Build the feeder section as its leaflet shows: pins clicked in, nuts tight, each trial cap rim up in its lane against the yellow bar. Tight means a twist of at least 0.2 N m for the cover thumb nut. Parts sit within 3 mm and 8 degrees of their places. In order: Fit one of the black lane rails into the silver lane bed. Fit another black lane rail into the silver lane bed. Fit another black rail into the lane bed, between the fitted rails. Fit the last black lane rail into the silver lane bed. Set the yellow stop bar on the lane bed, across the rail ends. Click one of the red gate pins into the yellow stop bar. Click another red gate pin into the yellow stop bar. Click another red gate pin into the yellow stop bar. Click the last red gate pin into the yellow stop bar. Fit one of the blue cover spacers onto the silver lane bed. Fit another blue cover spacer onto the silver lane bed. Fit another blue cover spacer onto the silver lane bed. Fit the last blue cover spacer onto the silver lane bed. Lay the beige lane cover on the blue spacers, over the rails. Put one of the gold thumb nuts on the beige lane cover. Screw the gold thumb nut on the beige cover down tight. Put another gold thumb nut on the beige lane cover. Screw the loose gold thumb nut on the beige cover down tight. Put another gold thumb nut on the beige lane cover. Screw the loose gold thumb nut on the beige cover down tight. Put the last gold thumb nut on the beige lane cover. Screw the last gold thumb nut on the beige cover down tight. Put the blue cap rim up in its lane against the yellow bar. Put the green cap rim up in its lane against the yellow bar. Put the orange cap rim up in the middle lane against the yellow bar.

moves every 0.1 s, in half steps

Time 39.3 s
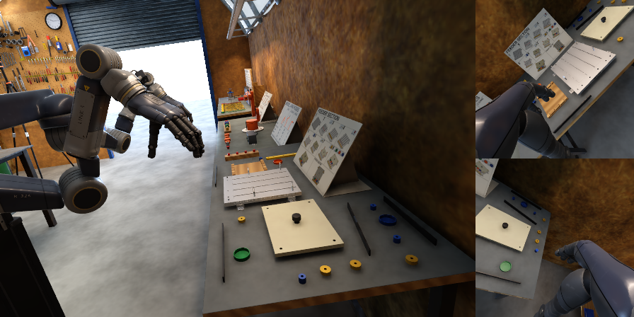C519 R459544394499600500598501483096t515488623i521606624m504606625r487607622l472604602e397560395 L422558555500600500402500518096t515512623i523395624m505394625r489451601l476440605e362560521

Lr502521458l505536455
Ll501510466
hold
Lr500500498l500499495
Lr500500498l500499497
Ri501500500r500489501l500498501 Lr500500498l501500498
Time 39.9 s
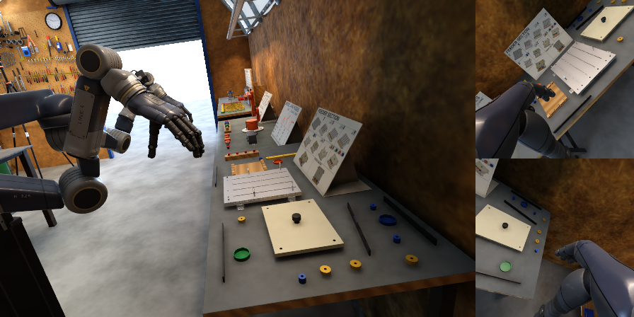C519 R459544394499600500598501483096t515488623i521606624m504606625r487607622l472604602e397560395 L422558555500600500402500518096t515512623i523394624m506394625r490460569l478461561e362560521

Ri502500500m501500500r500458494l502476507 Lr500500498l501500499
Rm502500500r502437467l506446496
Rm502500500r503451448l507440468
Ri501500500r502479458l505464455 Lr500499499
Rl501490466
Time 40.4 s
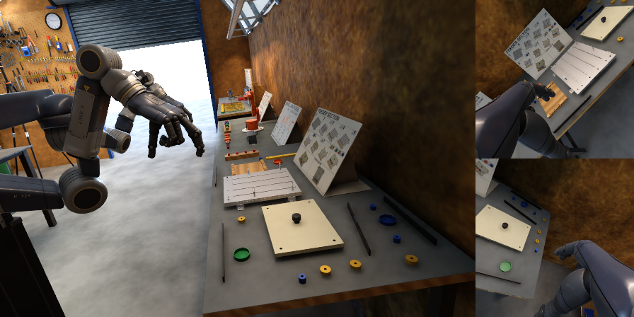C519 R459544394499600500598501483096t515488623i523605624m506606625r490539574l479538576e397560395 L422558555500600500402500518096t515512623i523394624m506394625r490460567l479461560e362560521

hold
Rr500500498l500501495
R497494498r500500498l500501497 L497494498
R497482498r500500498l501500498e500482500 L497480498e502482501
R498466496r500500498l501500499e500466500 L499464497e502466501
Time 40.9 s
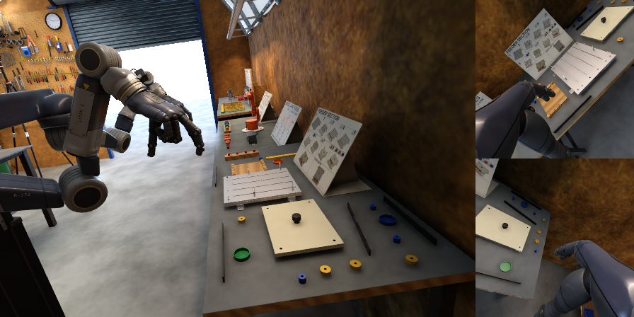C519 R459542394499600500598501483096t515488623i524605624m506606625r490539568l478539560e398558395 L422556555500600500402500518096t515512623i523394624m506394625r490460567l479461560e363558521

R498452496e502454501 L499450497e503454502
R497450498e502452501 L497450498e503454502
R497454498r500501499e502454501 L497452498e502456501
R497460498e499462502 L497460498e500460500
R498464499e497464501 L497462498e500464500
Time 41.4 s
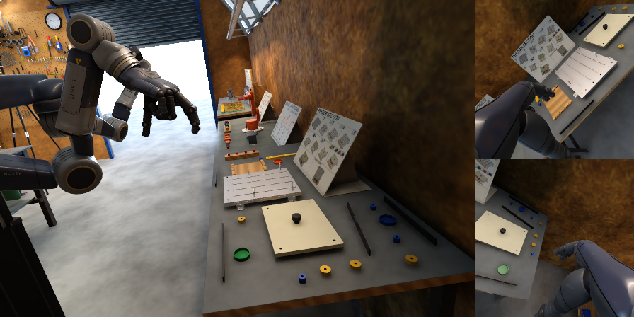C519 R459530394499600500598501483096t515488623i524605624m506606625r490540567l479539560e398546395 L422544555500600500402500518096t515512623i523394624m506394625r490460567l479461560e363546521

R498462499e500462500 L498462496e501462498
R497464498e498464499 L498464496e501464498
R495476497e496474500 L497474498e499472497
R497490498
hold
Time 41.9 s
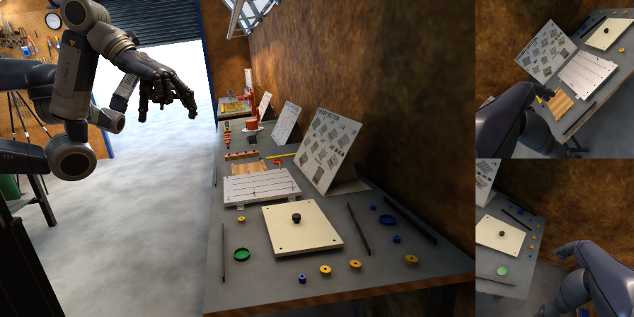C519 R458523394499600500598501483096t515488623i524605624m506606625r490540567l479539560e397539395 L422537554500600500402500518096t515512623i523394624m506394625r490460567l479461560e362539521

hold
hold
hold
B501502501
B504508505
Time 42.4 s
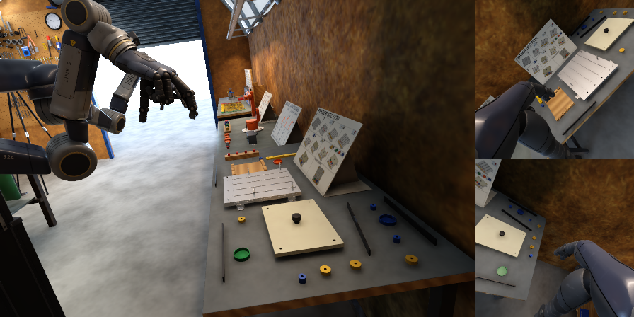C519 R459523394499600500598501483096t515488623i524605624m506606625r490540567l479539560e398539395 L422537555500600500402500518096t515512623i523394624m506394625r490460567l479461560e363539521

B509517511
B514528516
L505506508 B518537522
R504502509 B521544526
B523549529
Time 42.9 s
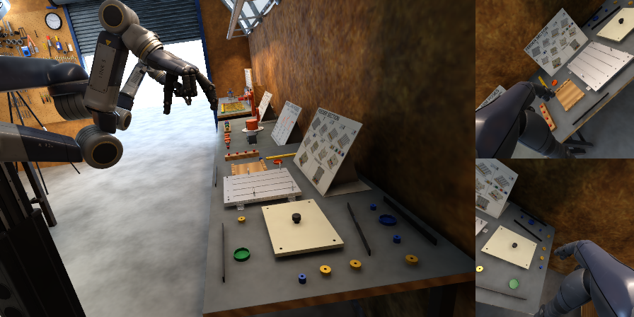C519 R470523417499600500599501489096t515488623i524605624m506606625r490540567l479539560e408539414 L422537575500600500401500511096t515512623i523394624m506394625r490460567l479461560e365539537

B524552531
B524552531
B524550530
B522546528
B519540524
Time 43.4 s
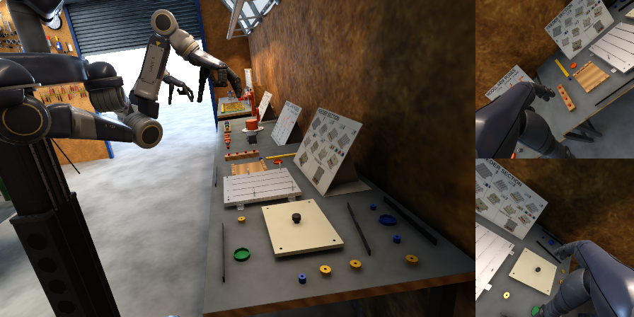C519 R484523459499600499600501501096t515488623i524605624m506606625r490540567l479539560e423539448 L419537610500600500400500499096t515512623i523394624m506394625r490460567l479461560e366539565

B516533519
B512523514
B506513508
hold
hold
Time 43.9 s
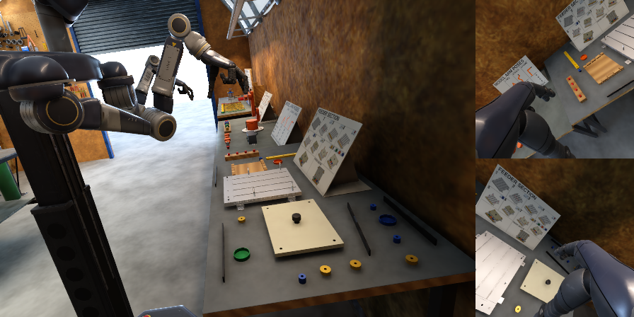C519 R488523475499600499600501505096t515488623i524605624m506606625r490540567l479539560e428539462 L416537623500600500400500495096t515512623i523394624m506394625r490460567l479461560e365539576

hold
hold
hold
hold
hold
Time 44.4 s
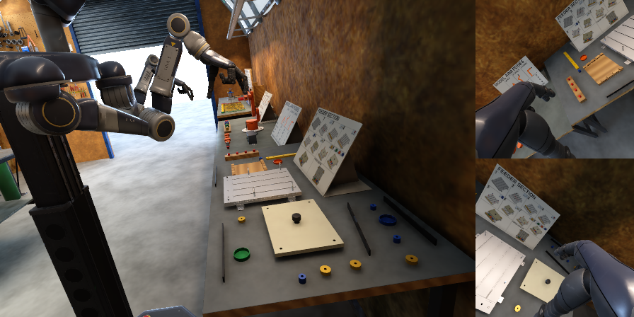C519 R488523475499600499600501505096t515488623i524605624m506606625r490540567l479539560e428539462 L416537623500600500400500495096t515512623i523394624m506394625r490460567l479461560e366539576

hold
hold
hold
R490514482t500507501i500489501m500493500e487514502 L512500475500502500500t500493501i500511501m500507500
R482534468t500512501i500485501m500488500e474532501 L528504452500506500500t500488501i500515501m500512500
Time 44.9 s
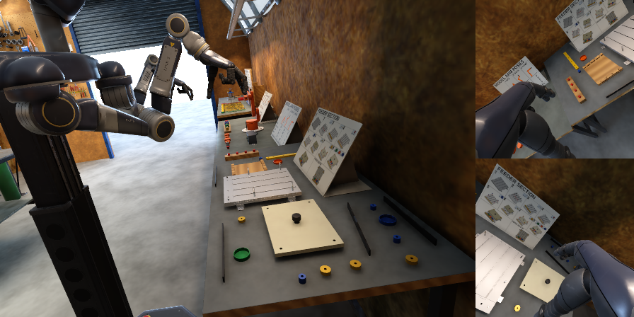C519 R487524473500600500600501505096t515490624i524602625m506604625r490540567l479539560e427540462 L417537621500600500400500495096t515510624i523398625m506396625r490460567l479461560e366540576

R477556456t500512501i500487500m500488500e454548503 L542516429500508500500t500488501i501513500m500512500
R475574448t500512500i500489500m500488500e434554505 L548528415500510500500t500488500i501511500m500512500
R473584447t500513500i500488500m500488500e423554505 L549536408500512500500t500487500i500512500m500512500
R474588450t500512500i500488500m500488500e418550501 L548540410500512500500t500488500i500512500m500512500
R475590453t500512500i500488500m500488500e420548494 L549544413498510499500t500488500i500512500m500512500
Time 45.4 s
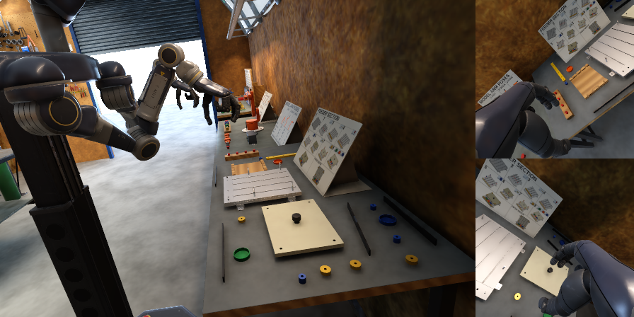C519 R481544461500600500600500506056t515511624i524579625m506584625r490540567l479539560e410554463 L430545599500600501400499505056t515490624i524420625m506416625r490460567l479461560e370553570

R475592455t500511500i500488500m500488500e434556475 L550546416498510499500t500489500i500512500m500512500
R477594456t500510500i500488500m500488500e448570455 L550548416498510499500t500490500i500512500m500512500
R480594458t500509500i500489500m500488500e452574439 L550550416500510500500t500491500i500511500m500512500
R480594463t500510500i500494500m500489500e451570429 L548554415500512500500t500490500i500506500m500511500
R479594464t500510500i500496500m500494500e448568418 L546556418500512500500t500490500i500504500m500505500
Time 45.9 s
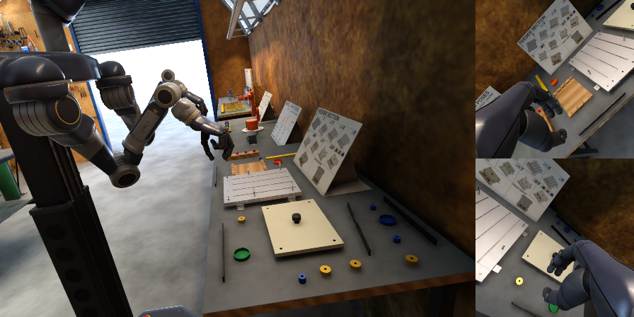C519 R475571450500600500600501505022t515526625i524562626m506565626r490540567l479539560e394572450 L444559576499600500401499515022t515474625i524438626m506436626r490460567l479461560e376567560

R481596466501498498500t500504500m500496500e455568399 L545560420500510500500t500496500m500503500
R483598469t500500499m500499500e461562382 L543562423499510497500t500500499
R484598472t500505499i499497499m500496499r500500499l500500499 L542566425499510497500t500495499i499503499m500505499r500500499l500500499
R486598476t500502500i500500499m500499500l500500499 L540570428500510500500t500498500i499500500m500501500l500500499
R491590481i500501500l500500501 L537572438500508500500t500495499i499502499m500502499
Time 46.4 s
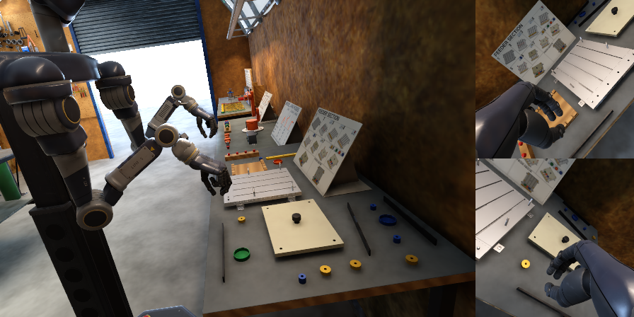C519 R471598442500600500600500506011t515533624i523559625m506559625r490540566l479539559e383587416 L456578555499600500403499525011t515467624i523441625m506441625r490460566l479461559e379579545

R493584484m500502500l500500501 L529570450501508498500t500501500i501499500m500498500l500500501
R495572488m500501500e517498389 L520564463501506498500
R495560492e505494436 L511556477500504500500t500502501
R493544496e496494467 L504544489
R496530500 L500530496501502498500
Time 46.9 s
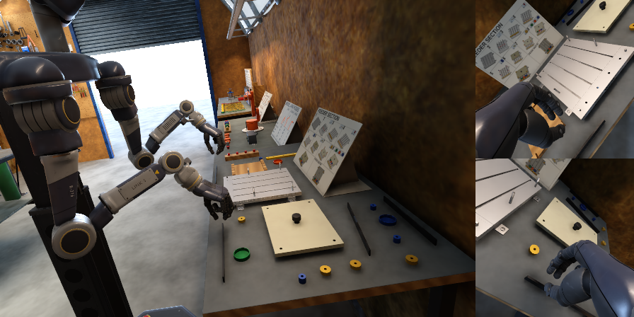C519 R470616440500600500600500506013t515533624i524561625m506561625r490540566l479539560e385588390 L461594546499600500404499529013t515468624i524440625m506439625r490460566l479461560e379585531

R498516499 L497514498
hold
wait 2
L498500499
hold
R497496498
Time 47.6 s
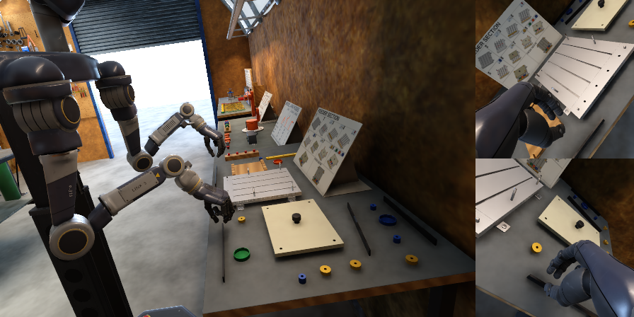C519 R470618440500600500600500506013t515533624i524561625m506561625r490540566l479539560e385587389 L461597546500600500405500530013t515467624i524440625m506439625r490460566l479461560e379586529

hold
hold
hold
R500514500
R499528502 L498498499
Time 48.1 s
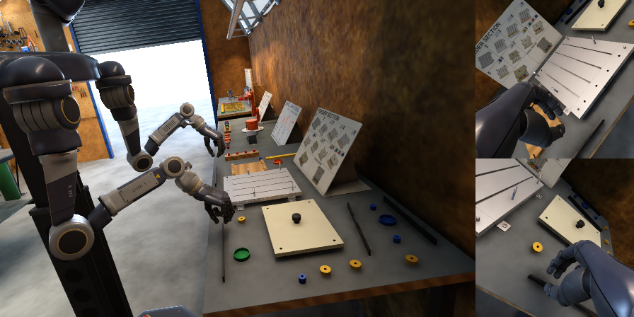C519 R470620440500600500600500506013t515533624i524561625m506561625r490540566l479539560e385587389 L461597546500600500405500530013t515467624i524440625m506439625r490460566l479461560e379586529

R500532500
R498530499
R498524499
R498518499
R498508499
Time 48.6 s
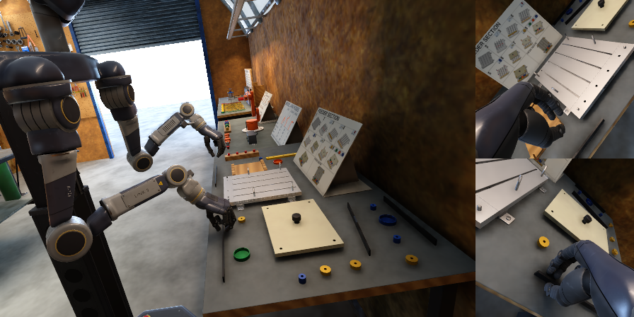C519 R470627440500600500600500506013t515533624i524561625m506561625r490540566l479539560e385587387 L461597546500600500405500530013t515467624i524440625m506439625r490460566l479461560e379586529

hold
hold
Rt500504500i500496500m500496500
Rt500505500i500495500m500495500
Rt500505500i500495500m500495500
Rt500505500i500495500m500495500
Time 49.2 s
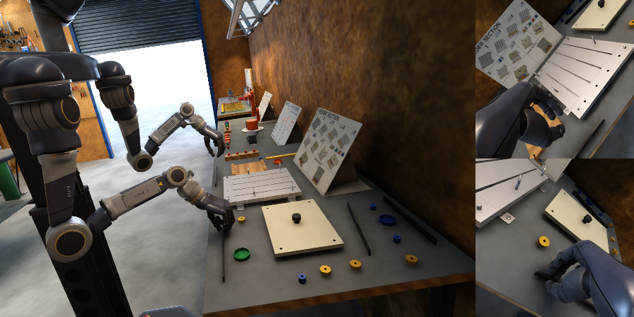C519 R470627440500600500600500506003t515537624i524556626m506556626r490540566l479539560e385587386 L461597546500600500405500530013t515467624i524440625m506439625r490460566l479461560e379586529

Rt500504500i500495500m500495500
Rt500501499i500498499m500499499
Rt501507497i499497498m500497498r500500499l500500499
Rt501514495i499495498m500495497r500500497l501500497
Rt502516494i498494497m499493496
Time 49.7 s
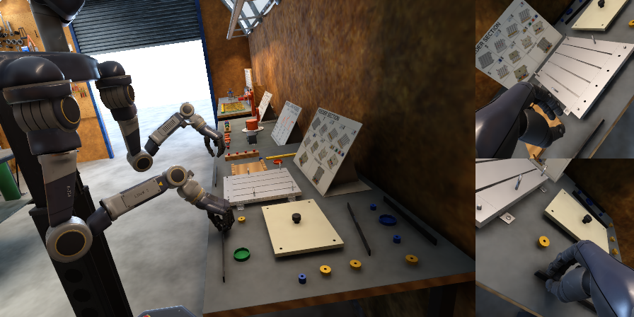C519 R470627440500600500600500506000t515539624i524554625m507554625r490540564l479539558e385587386 L461597546500600500405500530013t515467624i524440625m506439625r490460566l479461560e379586529

Ri498493497r500500497l501501497
Rr500500497l501500497
Rr500500497l500500498
Ri499492497m500493497r500500497l500500498
R498496499
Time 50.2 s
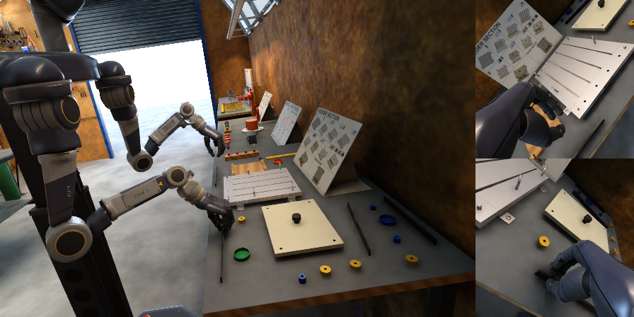C519 R470627440500600500600500506000t515540624i524554625m506554625r490540560l479540554e385587386 L461597546500600500405500530013t515467624i524440625m506439625r490460566l479461560e379586529

R498480499500496500500t501514495r500501497l500501498
R501464503500492500500
R504458514500482500500
R505456526498472499500m500492496r500501499l500501498
R508458533498468496500
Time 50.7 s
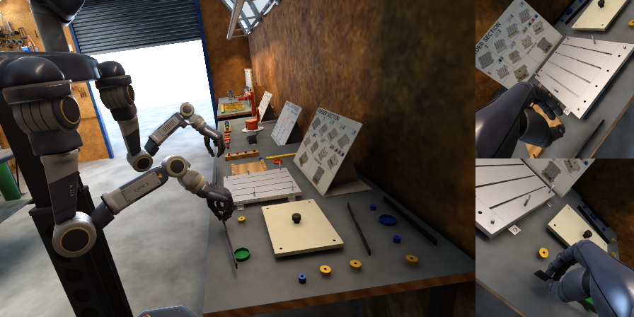C519 R471617444501600499598500522000t515540624i524554625m506554625r490541557l478541551e385588393 L461597546500600500405500530013t515467624i524440625m506439625r490460566l479461560e379586529

R511460537498466496500
R510464538498464499500t502514495r499501499l500501500
R509468540498464499500e502498592
R511470541498464496500e506492587
R511470541498464496500e513488580
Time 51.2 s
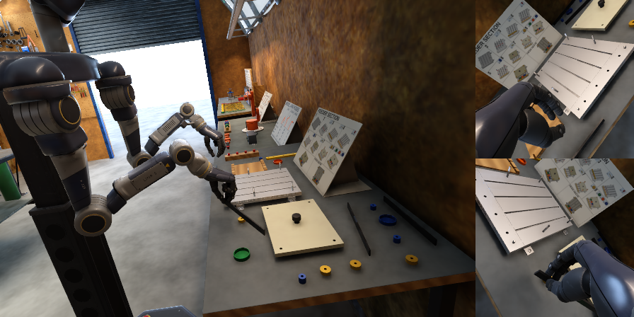C519 R475608456503600498585498553000t515540624i524553625m507554625r490542556l478542551e385588415 L461597546500600500405500530013t515467624i524440625m506439625r490460566l479461560e379586529

R512472539499464497500e521484570
R512476539499464497500e526484562
R511478541499464497500e529482554
R511478541499464497500
R512480542500464496500
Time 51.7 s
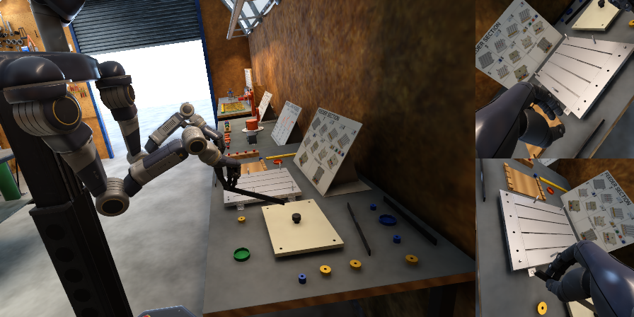C519 R479602468506600499562497579000t515540624i524553625m507554625r490542556l478542551e393583431 L461597546500600500405500530013t515467624i524440625m506439625r490460566l479461560e379586529

R512486542500466496500
R512490542499466497500
R512492542499464497500
R512498542502464497500
R512504542502464497500
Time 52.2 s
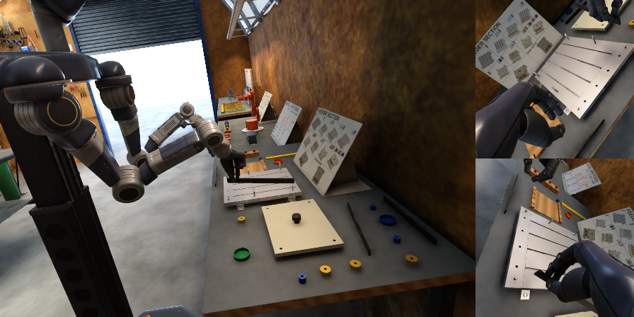C519 R483600480508600501532496595000t515540624i524553625m507554625r490542556l478542551e403578439 L461597546500600500405500530013t515467624i524440625m506439625r490460566l479461560e379586529

R511514541502466497500
R510526538502466497500e531480518
R508538530502468497500
R506542522502472497500
R503544511501476498500
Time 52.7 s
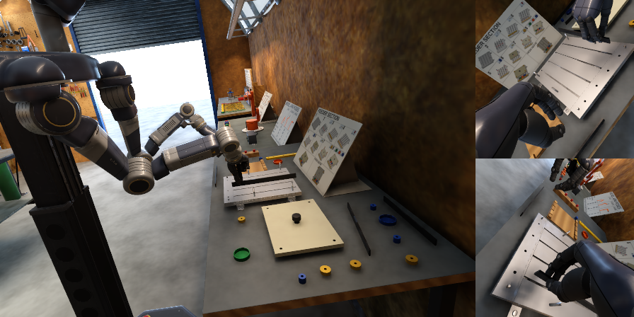C519 R486610489510599505502495600000t515540624i524553625m507554625r490542556l478542551e411573442 L461597546500600500405500530013t515467624i524440625m506439625r490460566l479461560e379586529

R500540504501480498500
R499532502501484498500
R498524499501490498500
R498512499501496498500
hold
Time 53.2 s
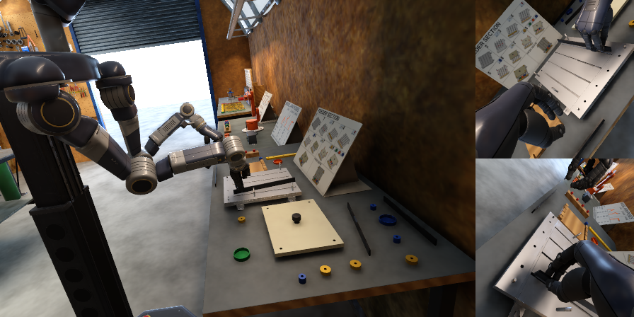C519 R487617490510599507491494599000t515540624i524553625m507554625r490542556l478542551e414573441 L461597546500600500405500530013t515467624i524440625m506439625r490460566l479461560e379586528

hold
R498498496500500500500
hold
R499500497501502498500
R498500499504504498500t503515495i498494498r500501500
R497500498504504498500
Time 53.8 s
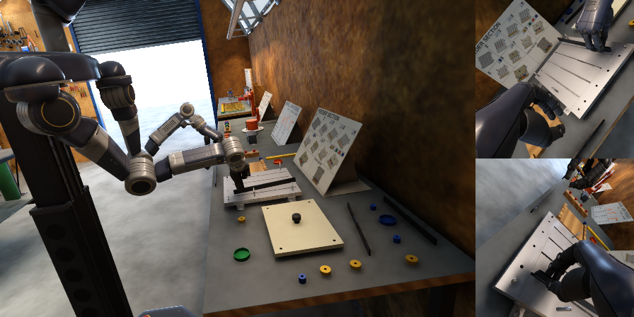C519 R487617490511599508493493600000t516540624i524554625m507554625r490543556l478542551e413574441 L461597546500600500405500530013t515467624i524440625m506439625r490460566l479461560e379586529

R497500498504504498500
hold
R498502499
hold
hold
hold
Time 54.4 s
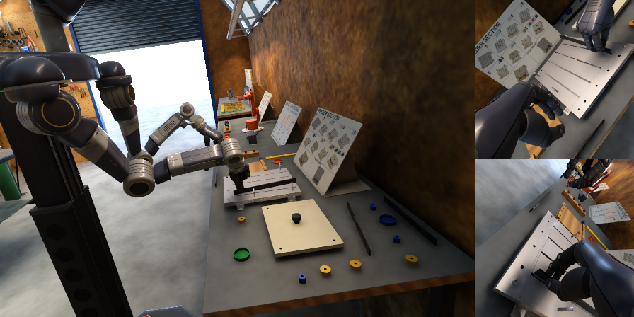C519 R487617490512599509494492600000t516540624i524555625m507554625r490543556l478542551e412574440 L461597546500600500405500530013t515467624i524440625m506439625r490460566l479461560e379586529

R498496496500498500500
R499494497500494500500
R499496497499492502500
R499498497499492502500t501514495i498492497m499491495
R499500497
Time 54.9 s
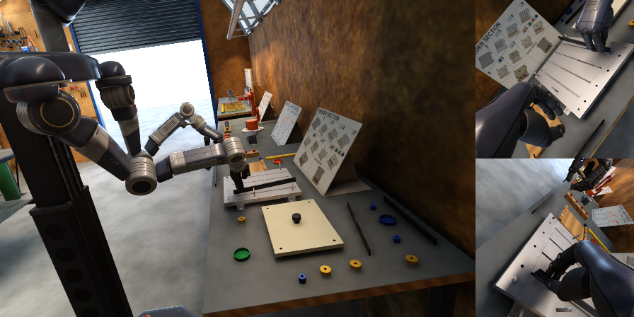C519 R487617490511599509490492599000t516540624i524555625m507554625r490543556l478542551e414573441 L461597546500600500405500530013t515467624i524440625m506439625r490460566l479461560e379586529

R497504498
R497506498
R497504498
R499504497
R499506497
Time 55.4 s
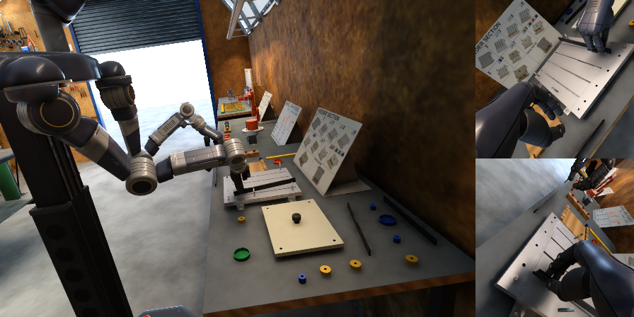C519 R487618490510599509489492599000t516540624i524554625m507554625r490543556l478542551e414573440 L461597546500600500405500530013t515467624i524440625m506439625r490460566l479461560e379586529

R498504499
R496502500
R495502497
hold
R496500495501500503500
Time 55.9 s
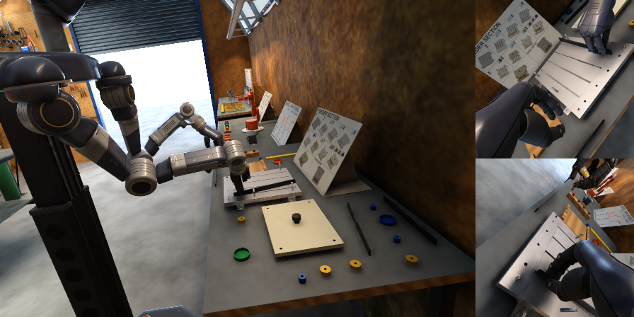C519 R486620490511599509489492599000t516540624i523554625m507554625r490543556l478542551e414574440 L461597546500600500405500530013t515467624i524440625m506439625r490460566l479461560e379586529

R497502498501500505500
R498502499501500505500
R499502497499500506500
R499500497499500506500
R501500498499500506500
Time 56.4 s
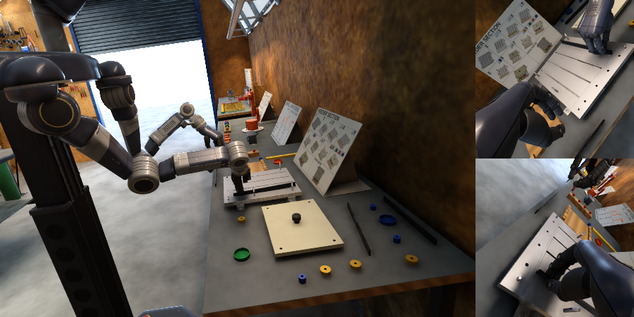C519 R486620490505599509490492599000t516540624i523554625m507554625r490543556l478542551e416572441 L461597546500600500405500530013t515467624i524440625m506439625r490460566l479461560e379586529

R501500498500500504500
R499500497500500504500
hold
hold
hold
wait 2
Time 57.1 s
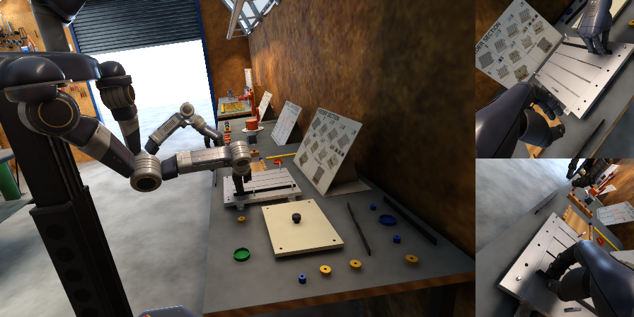C519 R486621490501600508490492599000t516540624i523554625m507554625r490543556l478542551e418571441 L461597546500600500405500530013t515467624i524440625m506439625r490460566l479461560e379586528

R498500496
hold
hold
hold
R498500499t501511496i499495498m499494497
Rt500504499i500498499m500498499
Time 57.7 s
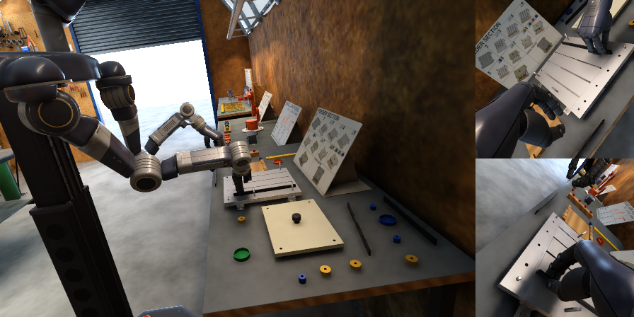C519 R486621490501600508490492599000t516540624i523554625m507554625r490543556l478542551e418571441 L461597546500600500405500530013t515467624i524440625m506439625r490460566l479461560e379586529

Rt500499500i500501500m500501500
Rt500498500i500502500m500502500
Rt500496500i500503500m500503500
Rt500495500i500504500m500504500
Rt500492500i500506500m500506500r500499502l501498503
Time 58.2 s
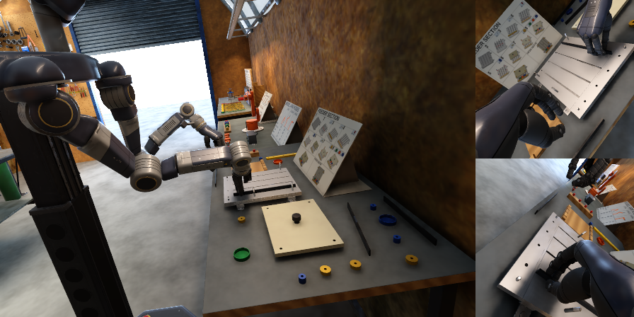C519 R486621490501600508490492599006t516538624i524558625m507558625r490543556l478542551e418571441 L461597546500600500405500530013t515467624i524440625m506439625r490460566l479461560e379586529

Rt499491501i500504500r500498506l500499503
Rt499491501m499503500r500499504l500499504
Rl500499502
R498496496t500494501r500500502l500500502 L498498496
R499474495500502500500t500495501l501498503 L493502491499494495500
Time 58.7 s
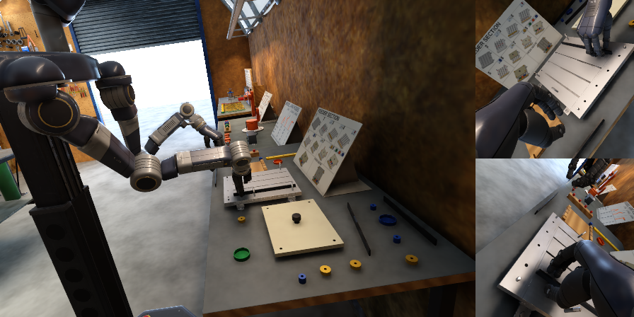C519 R486620490501600508490492599019t515529624i524562625m506563625r490541561l478540556e418571441 L461597546500600500405500530013t515467624i524440625m506439625r490460566l479461560e379586528

R498450487500506500500t500501500i500499500m500498500r500499505l501499504e492498509 L487508487496488486500e503518420
R492440458500514500500t500506499i500497499m500498499r500499503e478510501 L482520483495484481500e512518373
R485446426500524500500t500505500i500499500m500499500r500500502e466524487 L479530481496480479500
R484458405499530502500t500505499i499498499m500498499e463528476 L480540479497478477500
R486468399499530502500t500501500i500501500m500500501e468528472 L482544480498476476500e519472353
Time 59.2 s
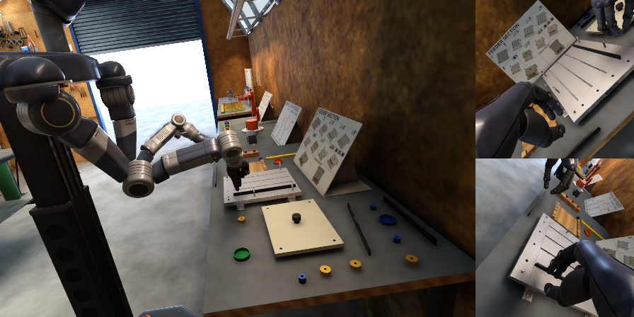C519 R484607476503600507507492599013t515532624i524560625m506561625r490540566l479539559e411576439 L458603542518598497403518514013t515467624i524440625m506439625r490460566l479461560e382588494

R487474397497530501500e472526469 L482548483499478478500e507466386
R485478396496532502500i500501501e474524469 L483548485500482481500e499468416
R484480398498532503500e478520471 L486542492502484485500
R484482398499532502500e482516471 L490536494502488489500
R485484396497532501500e484514472 L494528494501490491500
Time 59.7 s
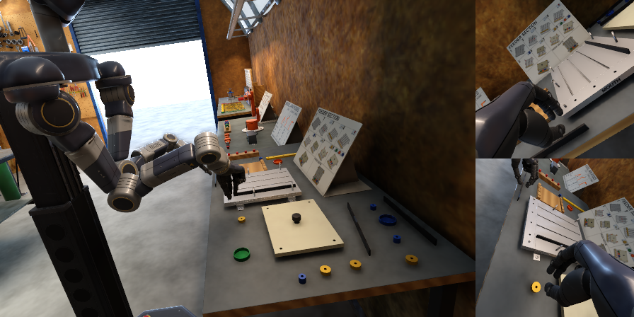C519 R480601448504600505536494593013t515533624i523561626m506561626r490541566l479539560e404582431 L455615539534594501406534498013t515467624i524440625m506439625r490460566l479461560e383579471

R485484396496532502500 L498520496500494493500e492492486
R485486396498530503500 L498512499500496496500
R485486396499530502500
R485488396497532501500
R485490396496532502500e511502490
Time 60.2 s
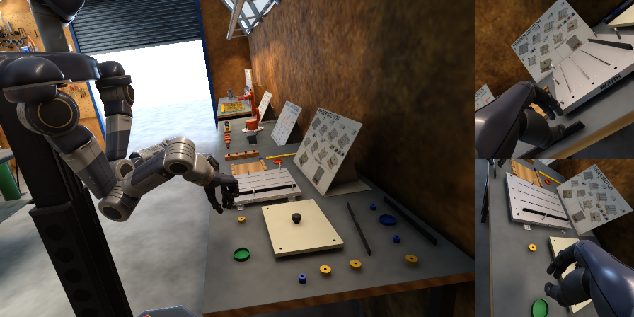C519 R476597419504600503562496578013t515533624i523561626m506561626r490541566l479539560e401585423 L455618539537593503407538494013t515467624i524440625m506439625r490460566l479461560e382578469

R485490396498532503500e521498496
R484490398499532502500e527496493
R484492398499532502500
R486494399498530503500
R486494406498528503500
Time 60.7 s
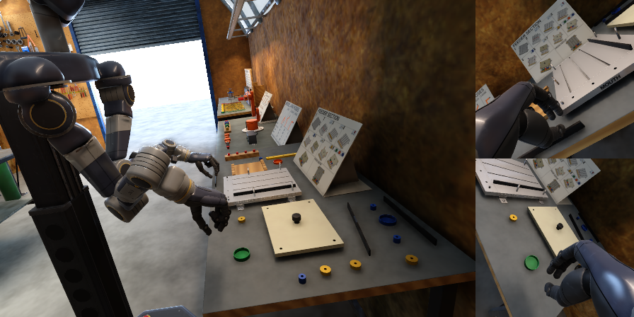C519 R471595390502600501583498556013t515533624i523561626m506561626r490541566l479539560e409584421 L455618539537593503407537494013t515467624i524440625m506439625r490460566l479461560e382578469

R487496416499526502500
R489500428497522501500e535490488
R491502444497518501500
R493504461499512502500
R495506474499508502500
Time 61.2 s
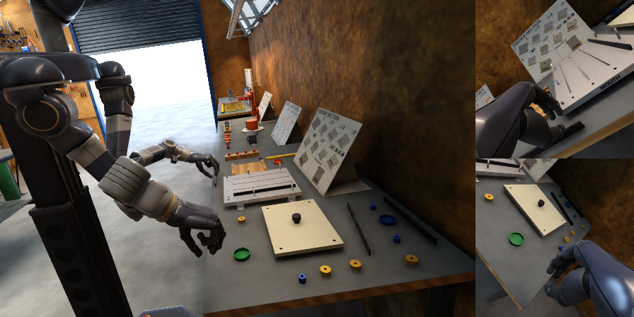C519 R469596372500600500592500540013t515533624i523561626m506561626r490541566l479539560e417582417 L455618539537593503407537494013t515467624i524440625m506439625r490460566l479461560e382578469

R496504486
hold
hold
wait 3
R498498503
hold
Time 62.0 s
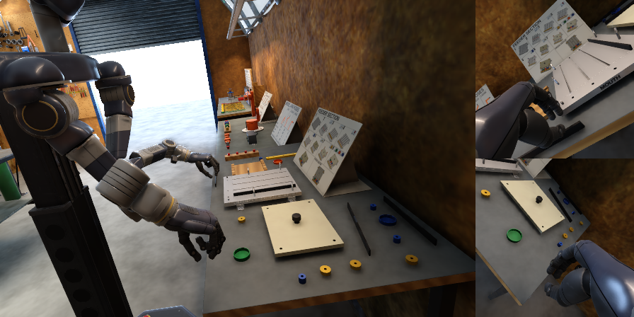C519 R469596371500600500592500538013t515533624i523561626m506561626r490541566l479539560e418582417 L455618539537593503407537494013t515467624i524440625m506439625r490460566l479461560e382578469

hold
hold
L497512501500502500500
L496526502
L498532503
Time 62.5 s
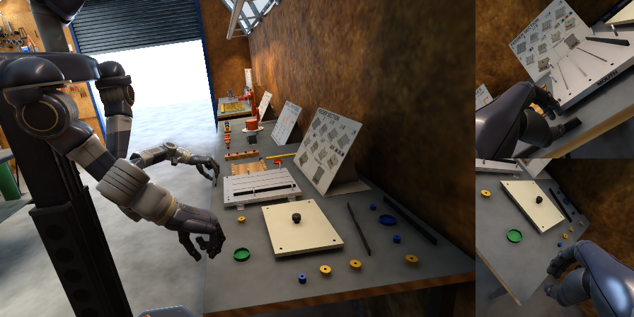C519 R469596371500600500592500538013t515533624i523561626m506561626r490541566l479539560e418582417 L455622539537593502407537495013t515467624i524440625m506439625r490460566l479461560e382579470

L499530502
L497524501
L497516501499500502500t500495500i500503500m500504500
L500506500498500511500t500494500i500504500
L504500500498500520500i500504500m500505500
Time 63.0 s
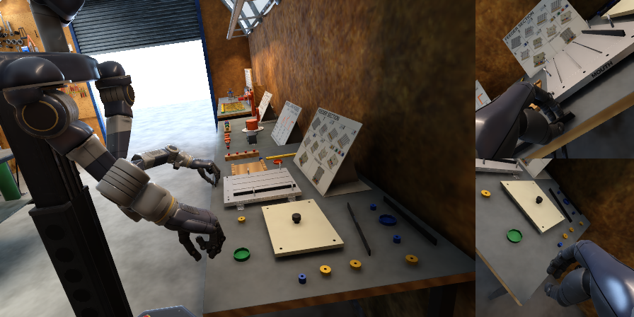C519 R469596371500600500592500538013t515533624i523561626m506561626r490541566l479539560e418582417 L455627539532595501405532495005t515463625i524443625m506442625r490460566l479461560e381580471

L504496500497500524500t500495500i500505500m500505500
L502496501498500522500t500495500i500505500m500505500
L501496503501500514500t500500499m500505500
Lt500493498i499502499m500502499l500500499
Lt501486495i498504498m500504497r500500497l501500497
